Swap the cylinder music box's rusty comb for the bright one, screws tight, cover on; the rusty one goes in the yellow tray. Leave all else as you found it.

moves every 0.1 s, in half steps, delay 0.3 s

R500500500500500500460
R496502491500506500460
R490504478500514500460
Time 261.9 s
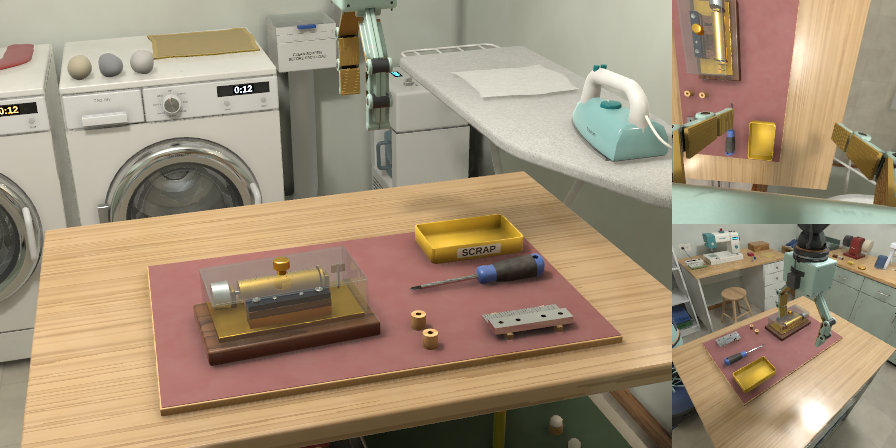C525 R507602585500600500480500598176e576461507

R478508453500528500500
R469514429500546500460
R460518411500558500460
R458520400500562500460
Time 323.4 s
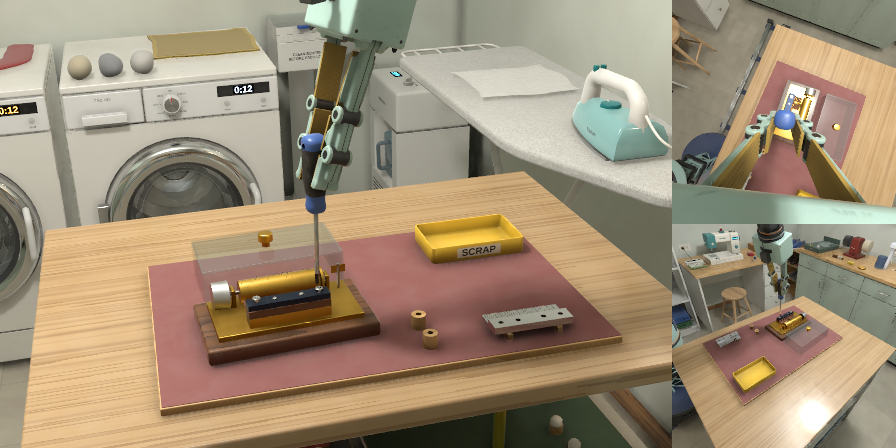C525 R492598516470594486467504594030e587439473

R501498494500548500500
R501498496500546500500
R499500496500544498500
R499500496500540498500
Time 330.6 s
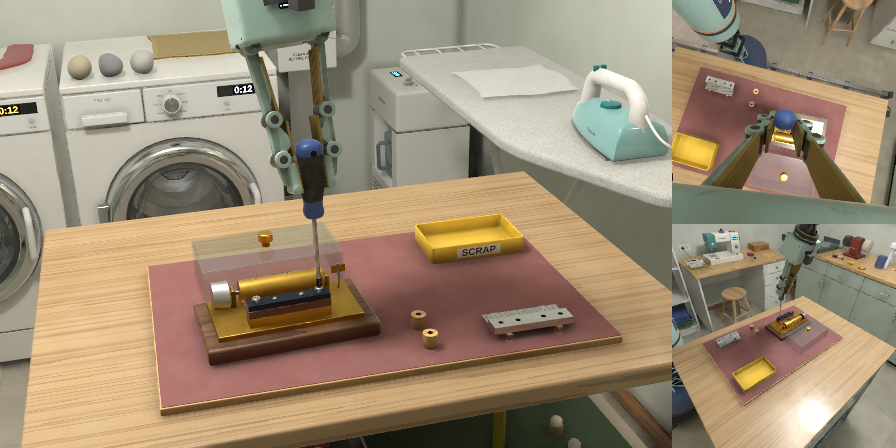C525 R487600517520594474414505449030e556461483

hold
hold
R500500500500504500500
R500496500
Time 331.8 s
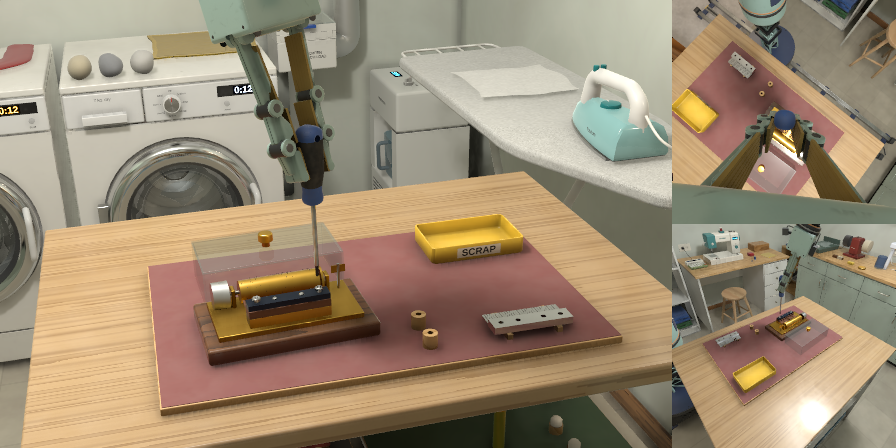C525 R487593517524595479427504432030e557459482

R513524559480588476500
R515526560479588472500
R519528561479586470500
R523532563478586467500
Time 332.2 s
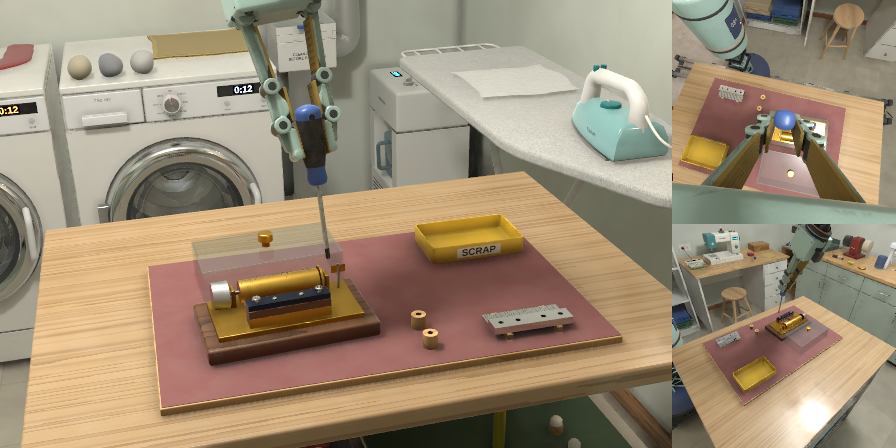C525 R489593529517586453402514489030e557470501

R529532562476584467500
R535536564474582465500
R540540560472580462500
R544542559473578460500
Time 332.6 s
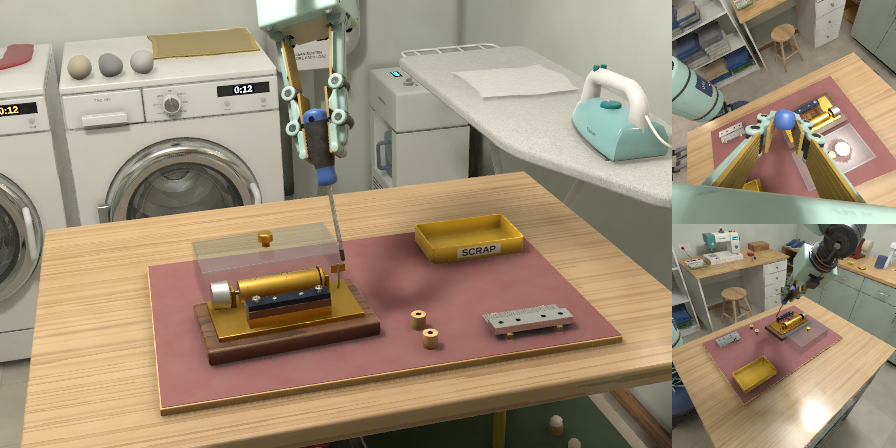C525 R494600542500574433420540544030e563481521

R550544556469576460500
R557544551467576459500
R563548544465574459500
R568548539463572458500
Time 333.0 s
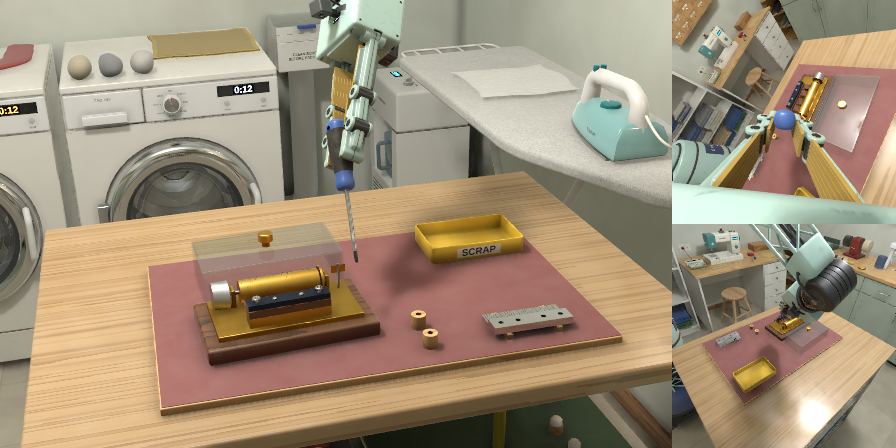C525 R502607553481563425463567565030e575489538

R571548532459570458500
R575548524457568459500
R576550516455568459500
R580550509451566458500
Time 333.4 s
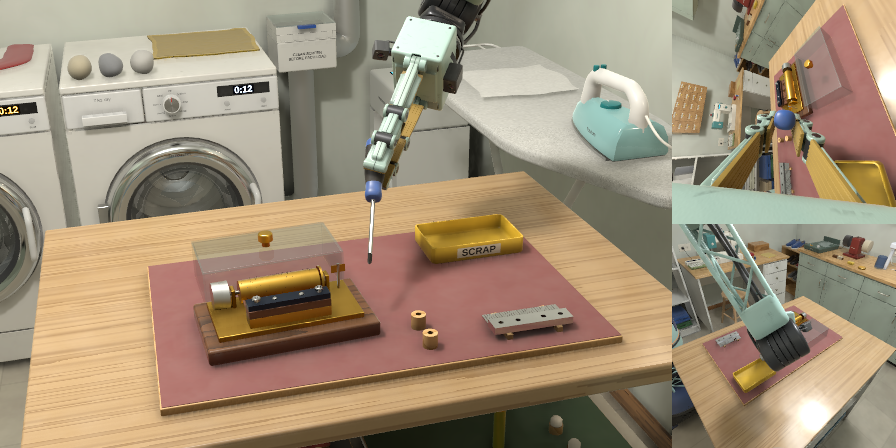C525 R516618562455550426520586546030e592493550

R582546499448564462500
R579544488448562464500
R577540478443560465500
R573536471441558467500
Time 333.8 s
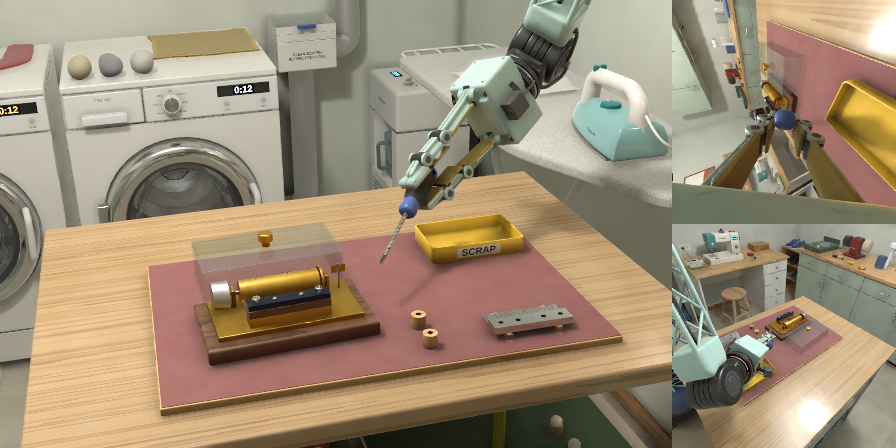C525 R532629565432541439556582492030e611494558

R568532464439558468500
R563528457438556472500
R554526453437554476500
R546528452441550479500
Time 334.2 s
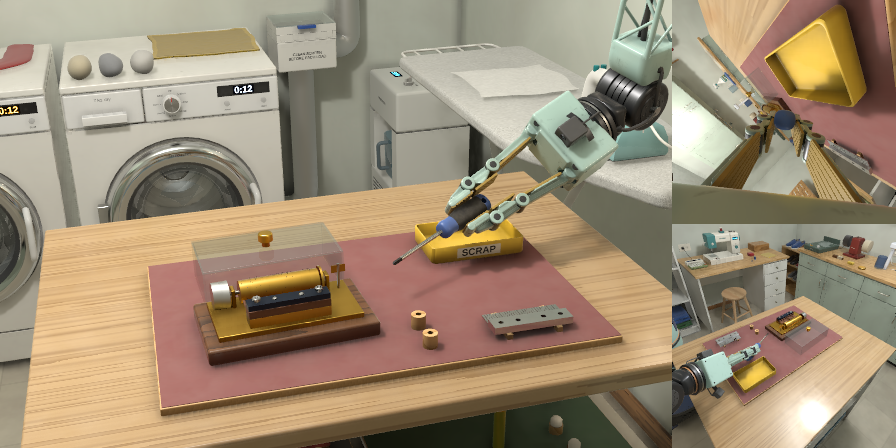C525 R549637560416535459554552433030e628494561

R529538463458534486500
R514548480475516491500
R503542494489504496500
R500526498498498498521
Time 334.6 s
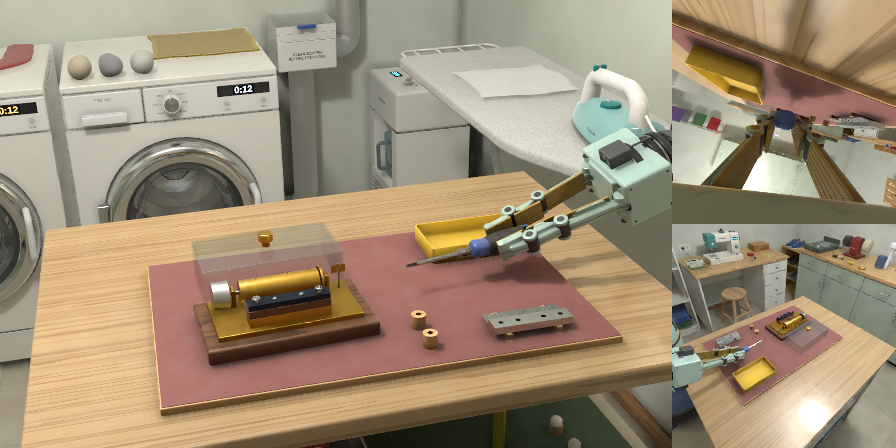C525 R561645549408536483520506402030e638496564

R500510500
hold
hold
R498502500500500500500
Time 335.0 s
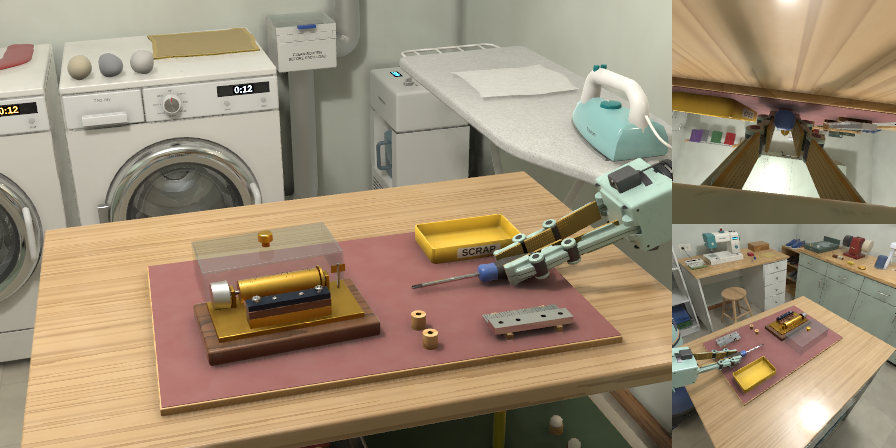C525 R561651548408536483518500402034e638502568

hold
hold
hold
R498484500
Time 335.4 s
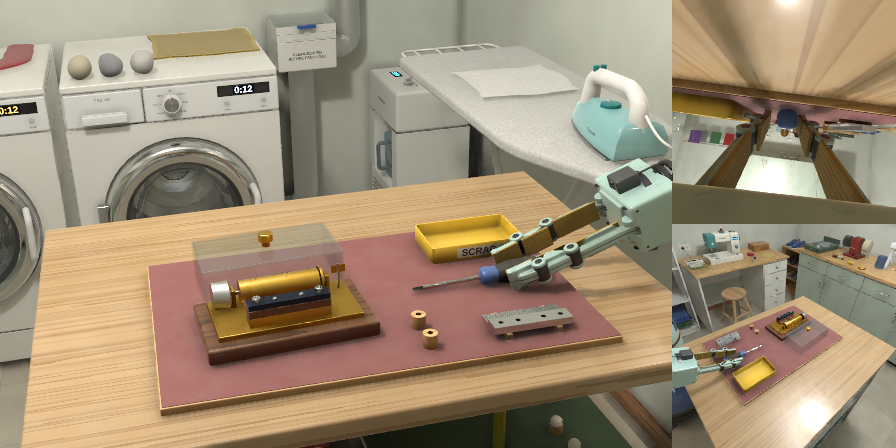C525 R561651548408536483519500402052e638502567

R498462500
R500434500
R500416500500500500468
R493410495494494497500
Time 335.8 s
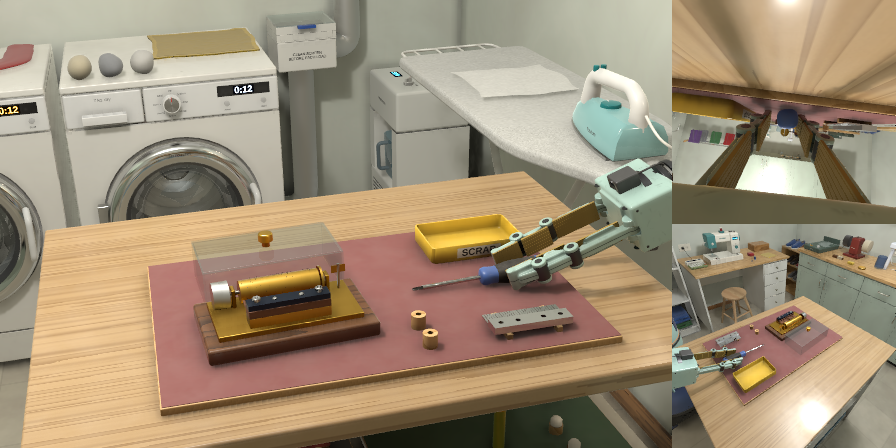C525 R561649548408536483518500402052e638499565

R481412490487490493500
R464426485478482488500
R453440477471478480500
R444458473469476472500
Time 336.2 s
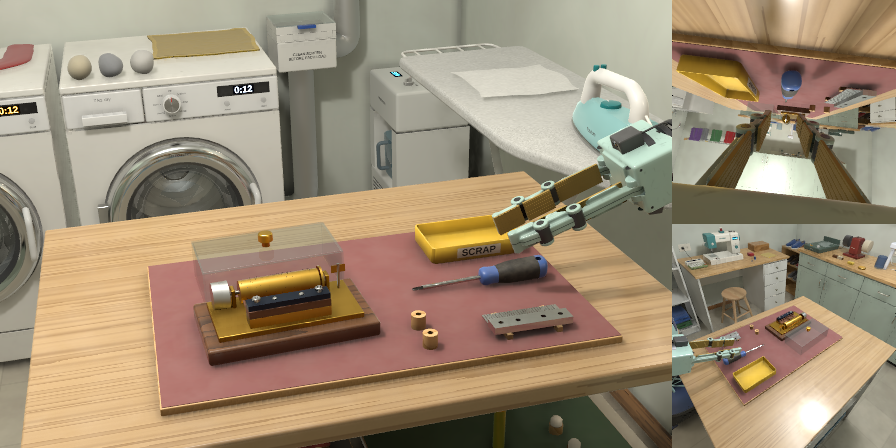C525 R560631548410538480520497402049e636479551

R441468469468474465500
R436474470473478460500
R435478469478480457500
R435474465485484452500
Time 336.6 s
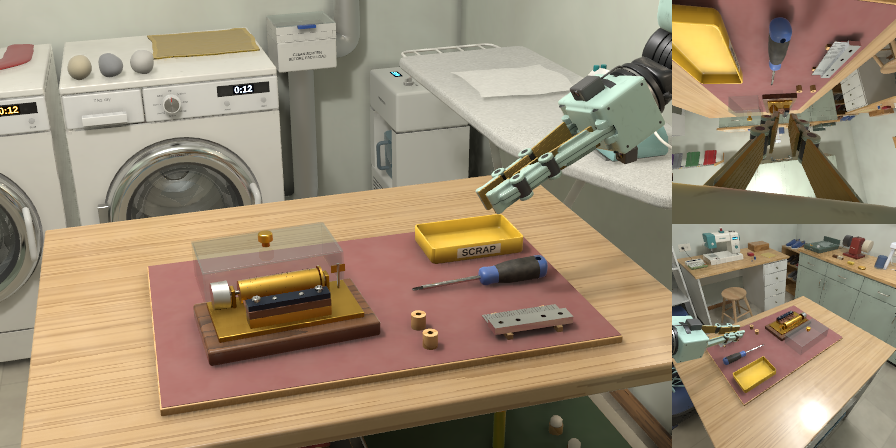C525 R550619542423547458532472410020e621467539

R433478469490488447500
R433474465498492447500
R431474467506496448500
R431474465514502450500
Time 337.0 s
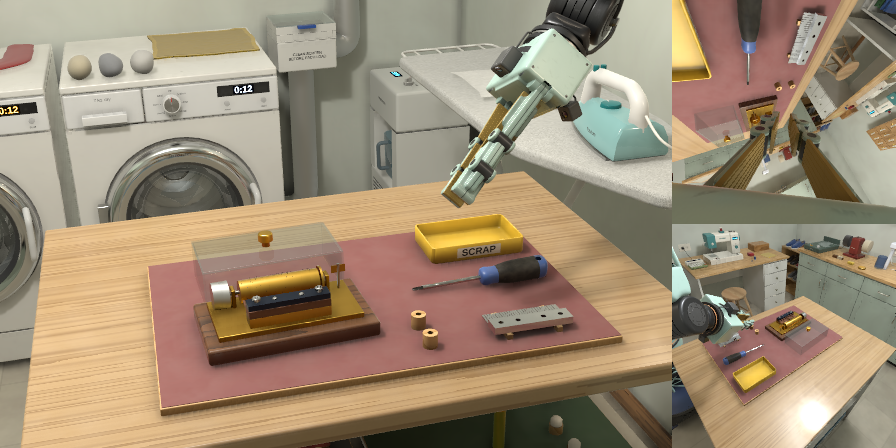C525 R536614536450562439530447421020e602462526

R431474467521506453500
R433474467526510458500
R433472469531514463500
R431474467537516468500
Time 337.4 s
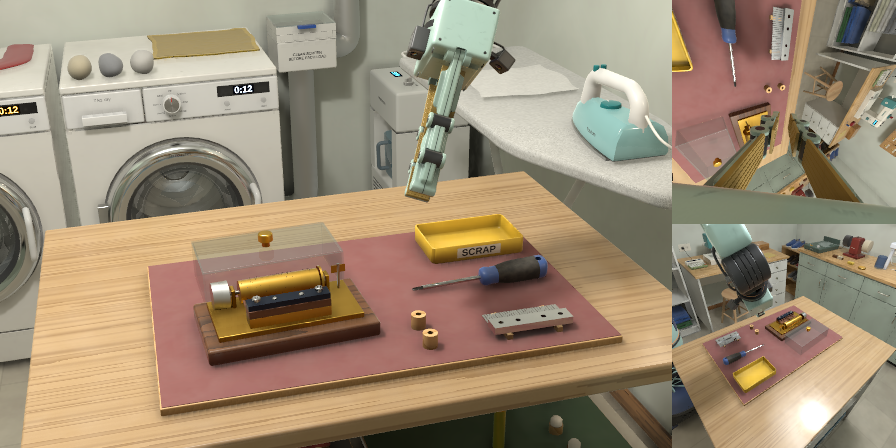C525 R521608529480579442510443418020e585456508

R431480467539518475500
R431486467542522483500
R433498469542524492500
R440516470541524498500
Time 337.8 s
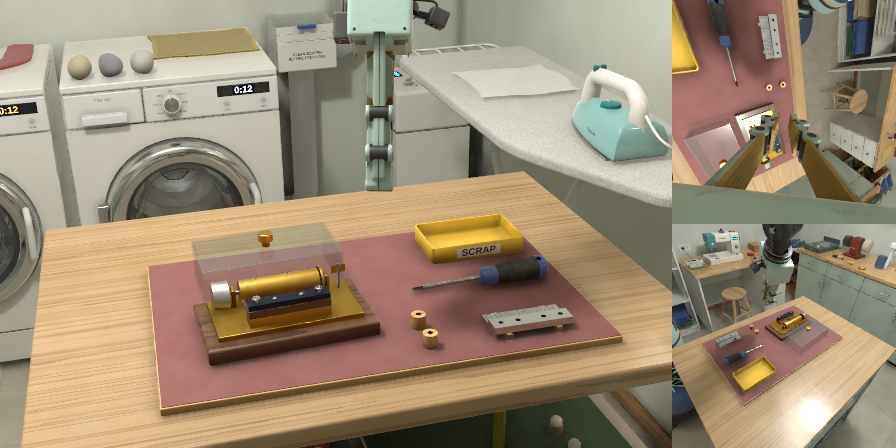C525 R506603522499593464488464407020e575450488

R451538479532520502500
R468554486521512506500
R487566495511506506500
R496570497
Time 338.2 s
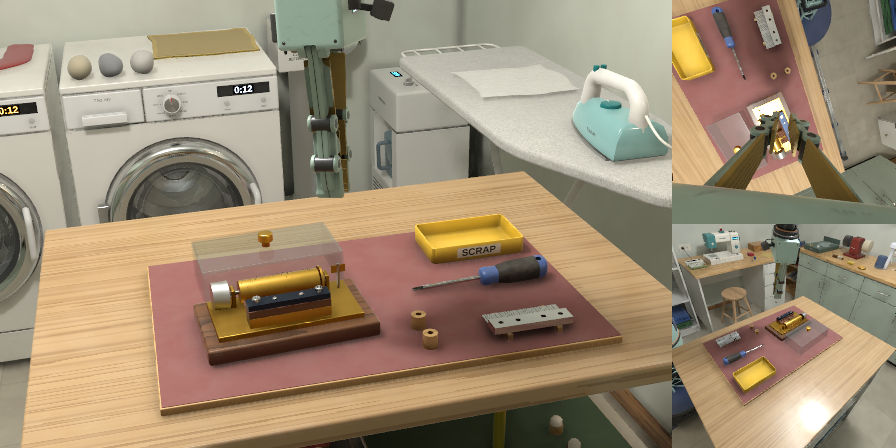C525 R491605515503600495469496405020e569448473

R502572500
R502570500
R502564500
R502550500
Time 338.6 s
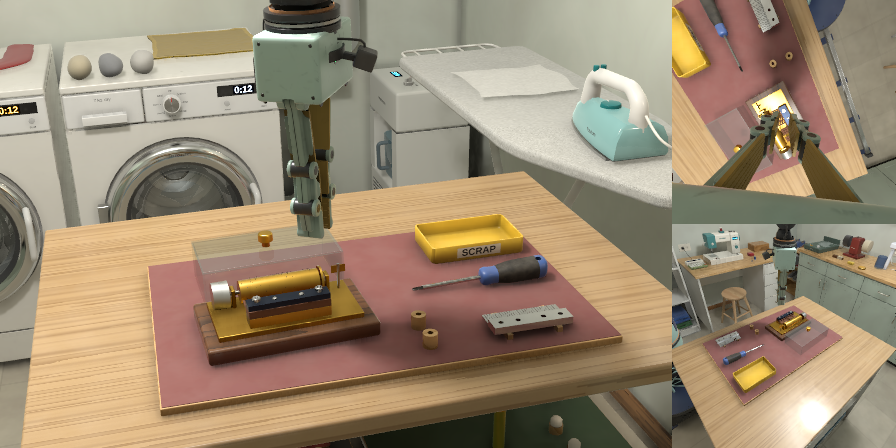C525 R489618514501600500466500406020e562452474

R502534500
R500516500
R500504500
hold
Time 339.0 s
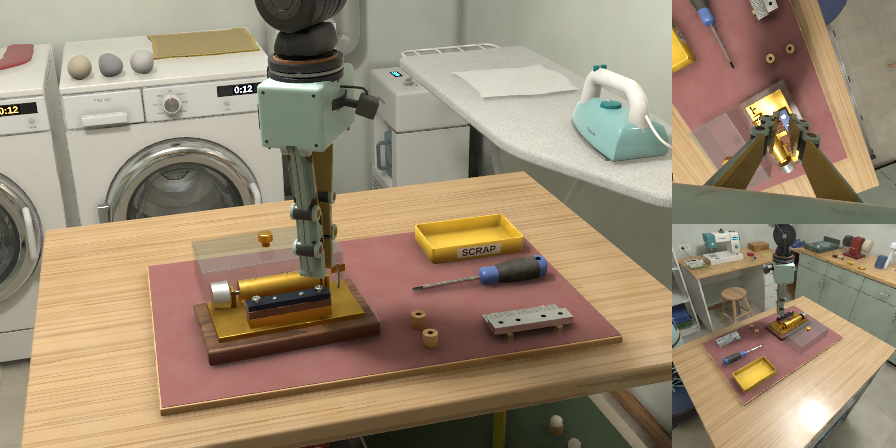C525 R489631515501600499466500406020e557457477

hold
hold
R502508500502500500500
R502516500
R500520500
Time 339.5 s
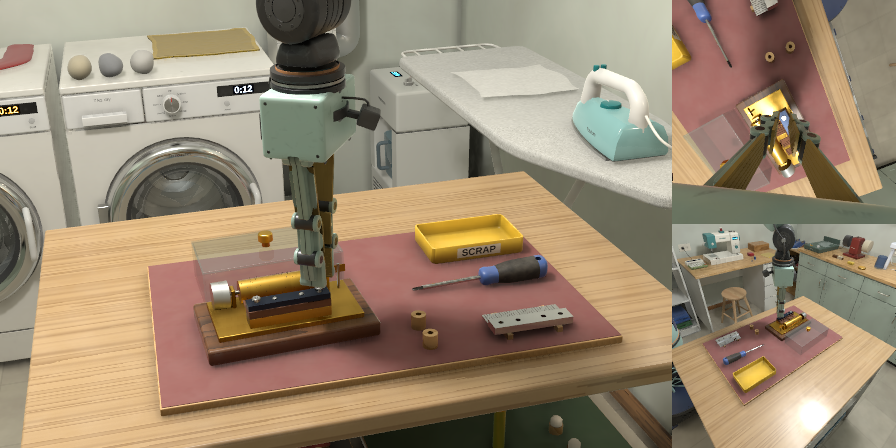C525 R489631515500600500466500406020e556458477

R500516500500502500480
hold
R500502500
hold
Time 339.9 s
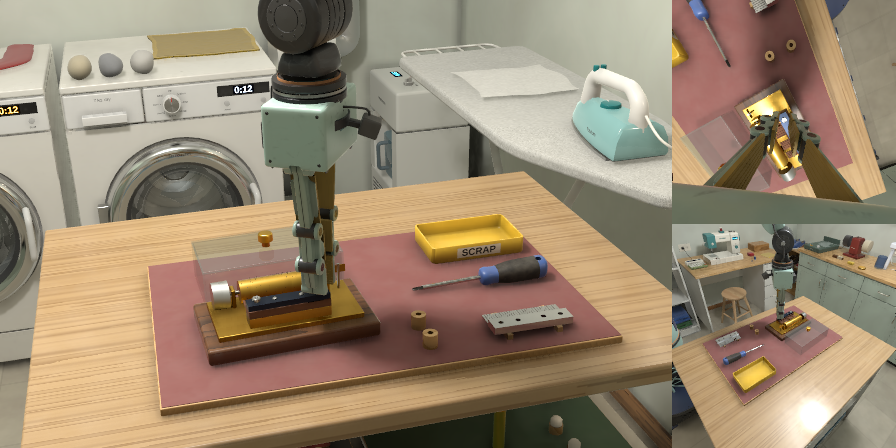C525 R490635515500600500466500406020e555459478

hold
hold
R500500500500494500500
R500500500500464500500
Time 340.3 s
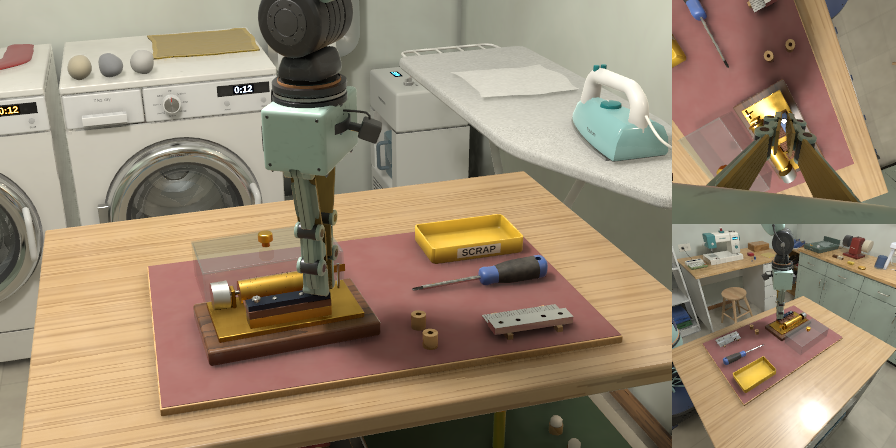C525 R490635515500600500465500406009e555459478

R500500500500434500500
R500500500500422500500
R500500500500420500500
R500500500500420500500
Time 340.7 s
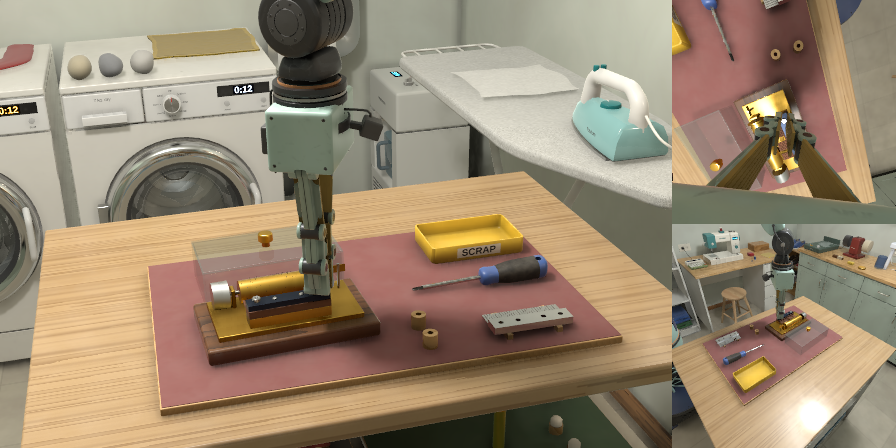C525 R490635515500600500498500400009e555459478

R498500500500420500500
R498500500500420500500
R500500500500420500500
R500500500500420500500
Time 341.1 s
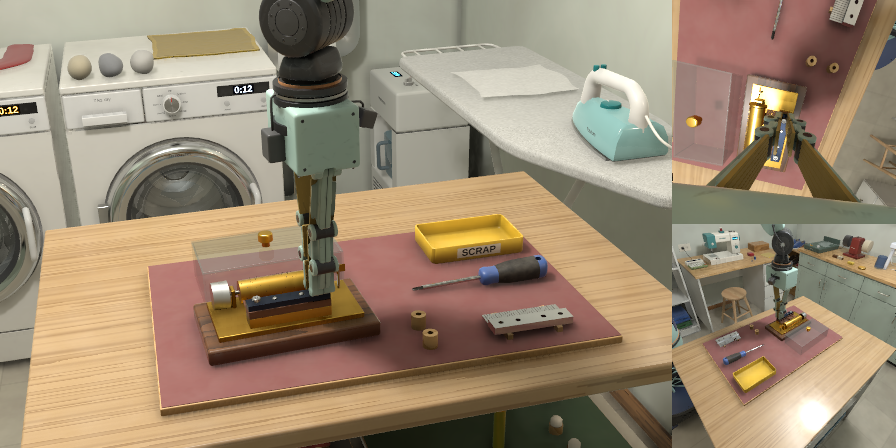C525 R490635515500600500549500413009e555459478

R500500500500420500500
R500500500500418498500
R500500500500418500500
R500500500500420500500
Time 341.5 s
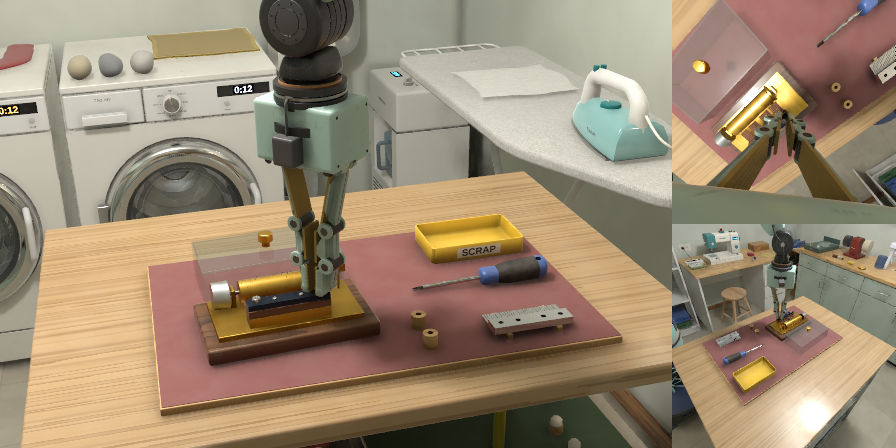C525 R490635515500600500590500456009e555459478

R500500500500420500500
R500500498502420498500
R500500500500420500500
R500500500500420500500
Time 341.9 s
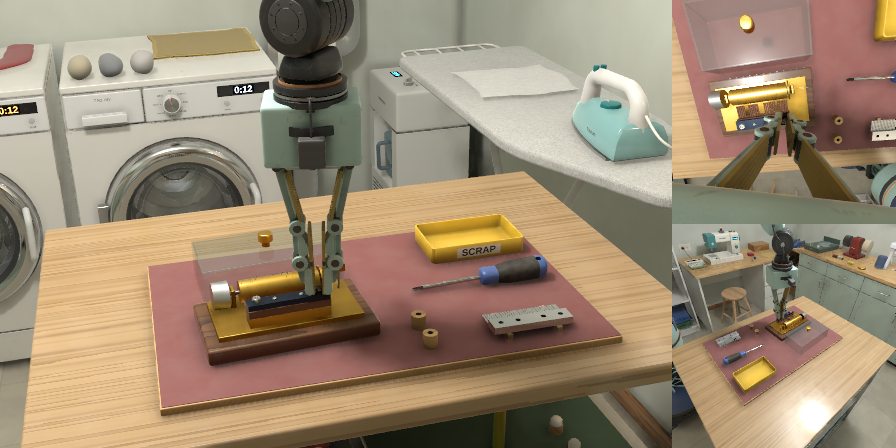C525 R489635515500600500599500516009e555459478

R500500500500420500500
R500500500502420498500
R500500500500418498500
R500500500498418500500
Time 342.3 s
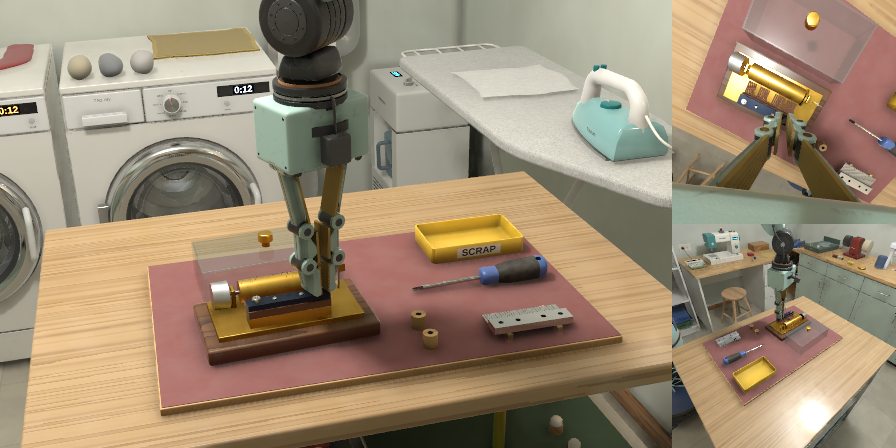C525 R489635515500600500572500569009e555459478

R500500500500420500500
R500500500502420500500
R500500500502420498500
R500500500500420500500
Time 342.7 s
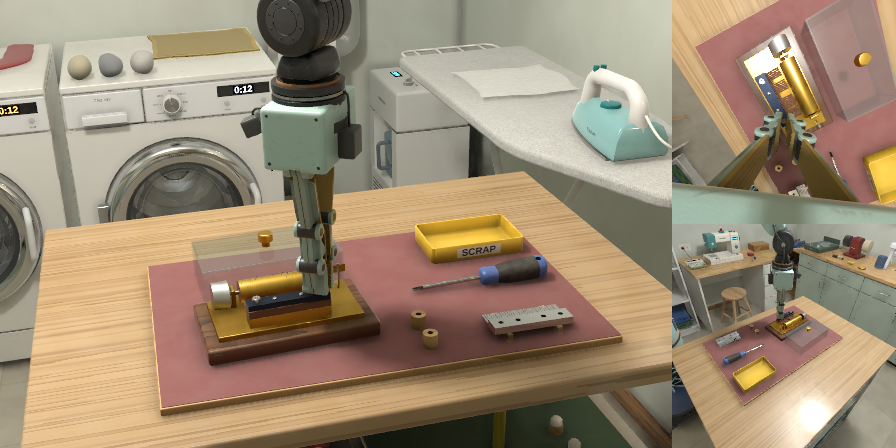C525 R489635515500600500519500598009e555459478

R500500500500420500500
R500500500500420500500
R500500500500420498500
R500500500500418500500
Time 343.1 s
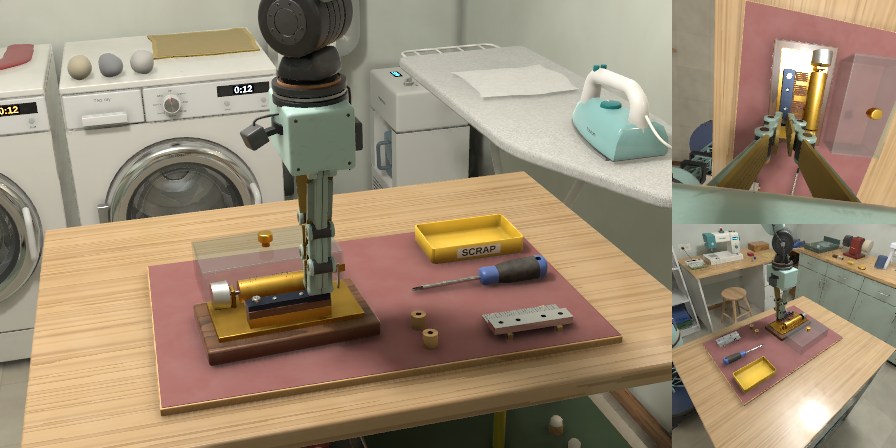C525 R489635514499600500460499592009e555459478

R500500500500418500500
R500500500500420500500
R500500500500420498500
R500500500500420500500
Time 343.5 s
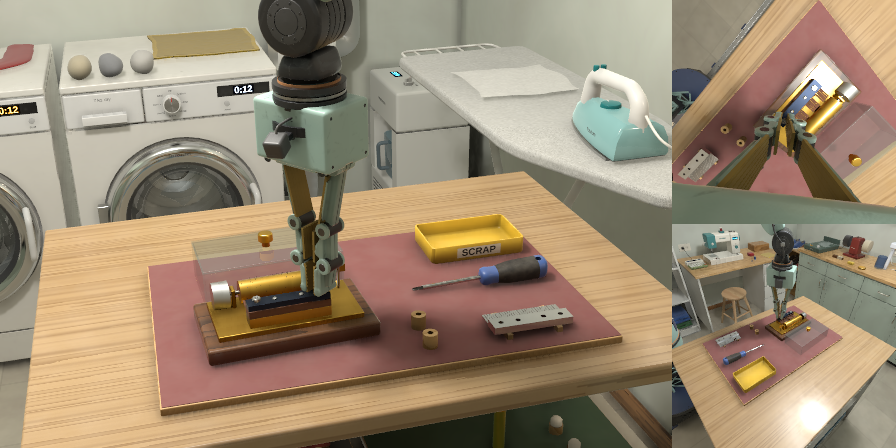C525 R489635514500600500415500552009e555459478

R500500500500420500500
R500500502500420500500
R500500502500418500500
R500500500500420500500
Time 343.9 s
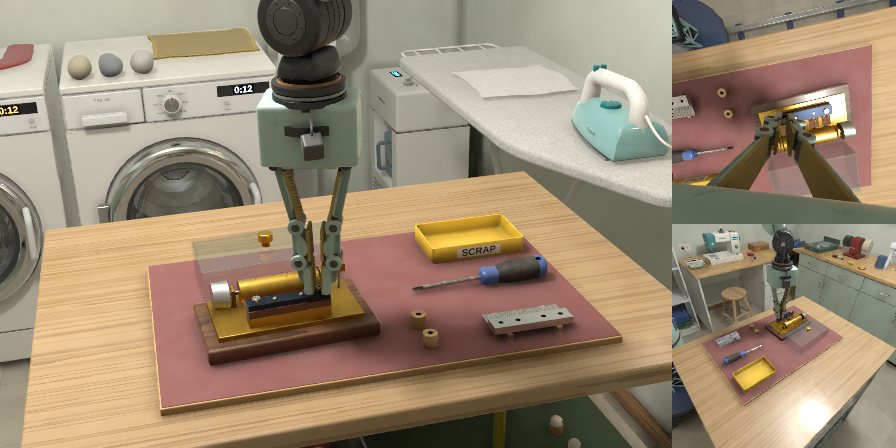C525 R489635514500600500400500494009e555459478

R500500500502420500500
R500500500502422500500
R500500500500448500500
hold
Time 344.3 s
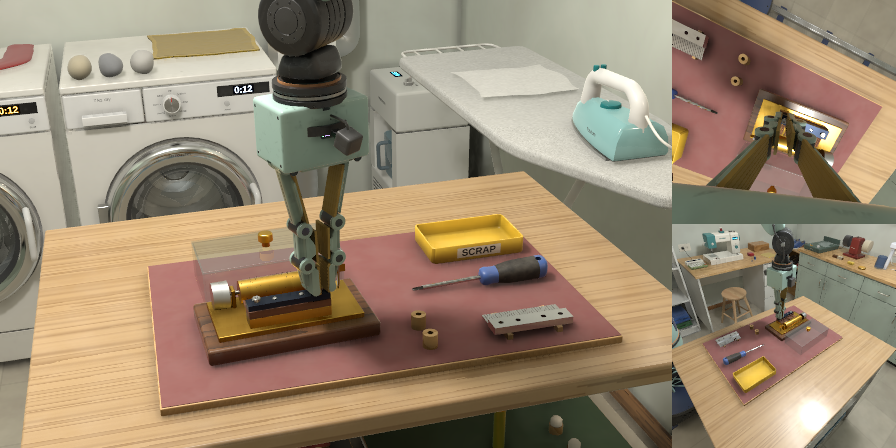C525 R490635514500600500421500438009e555459478

hold
hold
R500500500500500500510
R500500500500500500508
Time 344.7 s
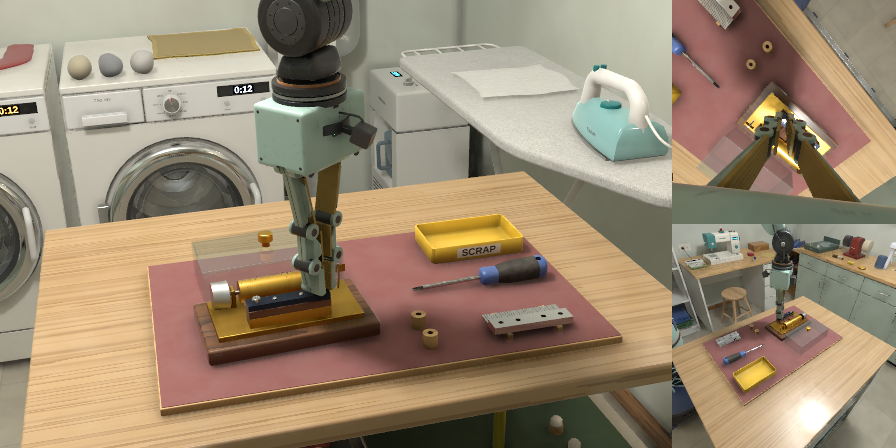C525 R490635514500600500438500422009e555459478

hold
hold
hold
hold
R500500500500512500500
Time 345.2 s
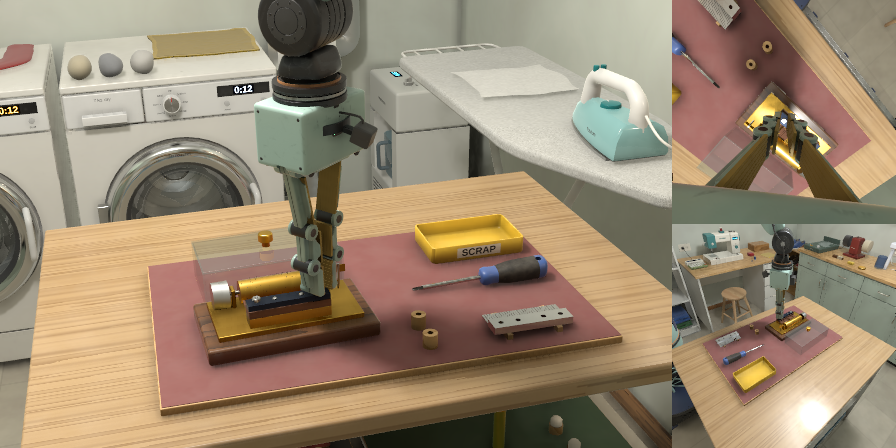C525 R490635514500600500438500422017e555459478

R500500502500536500500
R500502500500558500500
R500502500500572500500
R500500500500578500500
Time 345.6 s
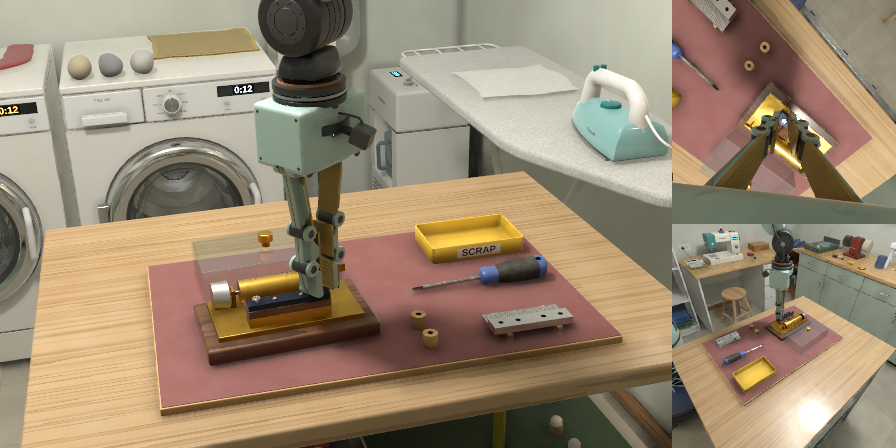C525 R490635515500600500429500430017e555459478

R500500500500580500500
R500500500500580500500
R500500500500580500500
R500500500500580500500
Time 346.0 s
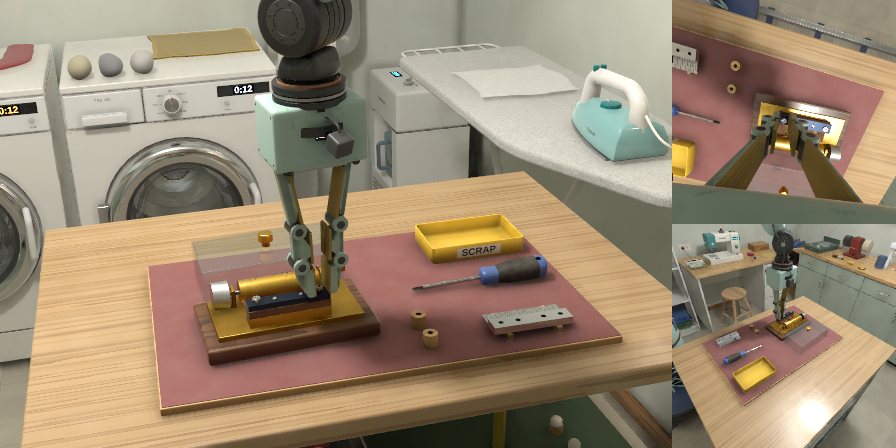C525 R490635515500600500401500487017e555459478

R500500500500580500500
R500500500500580500500
R500500500502580500500
R500502500502580500500
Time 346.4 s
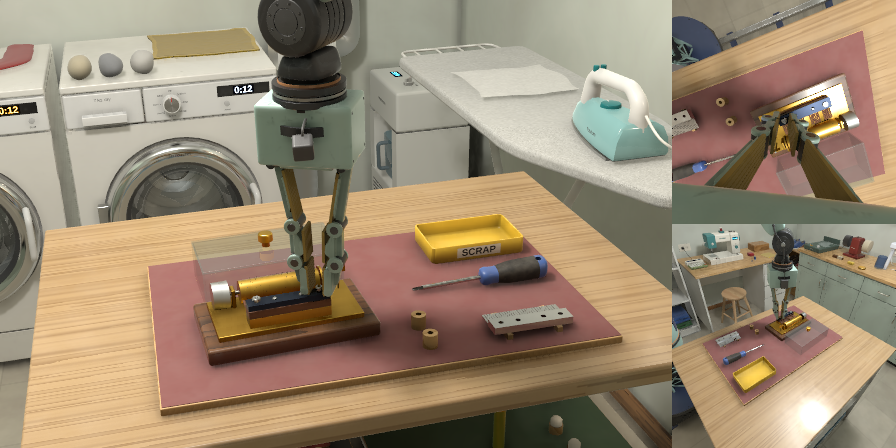C525 R490635514500600500411500545017e555459478

R500500500500580500500
R500500502500580500500
R500500500500580500500
R500500498500580500500
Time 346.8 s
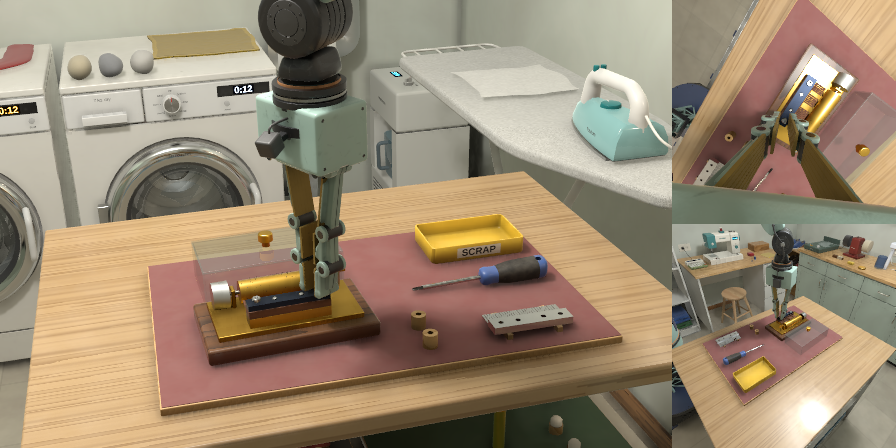C525 R490635515500600501446500584017e555459478

R500500500500578502500
R500500500500578502500
R500500500500580500500
R498500500500580500500
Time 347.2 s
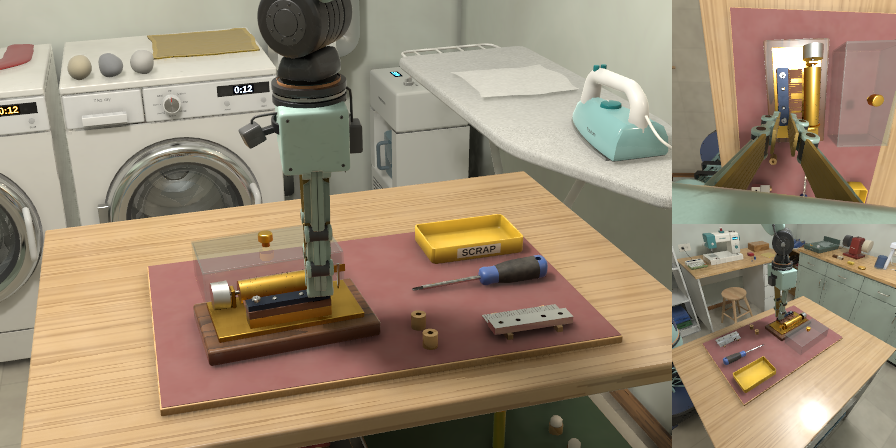C525 R490635515500600500503500600017e555459478

R498500500500580500500
R498500502500580500500
R499502504500580500500
R500500500500580500500
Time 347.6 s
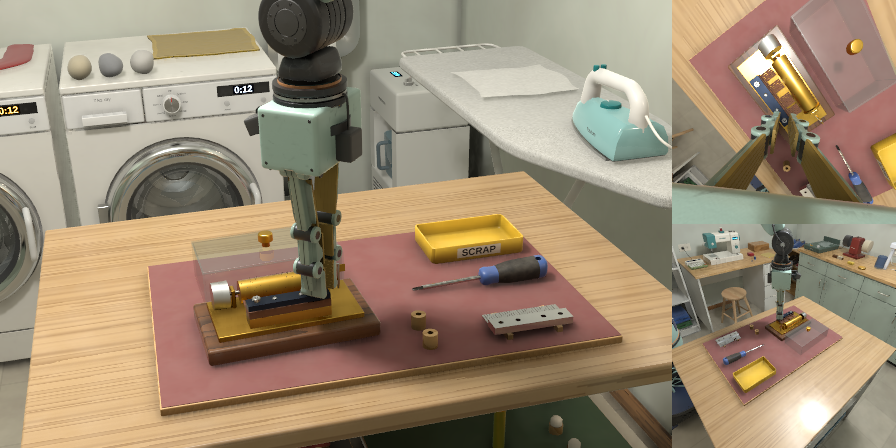C525 R490635514500600501559500581017e555459478

R500498500500580500500
R500500500500580500500
R502500500500580500500
R500500500500580502500
